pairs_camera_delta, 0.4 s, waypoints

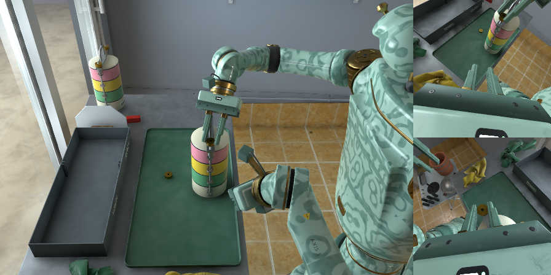R 12 5 1012, -23 97 -5, -95 -21 24, 23. L 73 121 864, -35 15 92, 87 -32 38, 22. Base. Camera 906, 0 -77 -64

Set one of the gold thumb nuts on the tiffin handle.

R: position x=-1 y=+4 z=+4 grip=-23 | L: position x=+0 y=+0 z=+0 | base forward=+0 left=+0 turn_left=+0.0
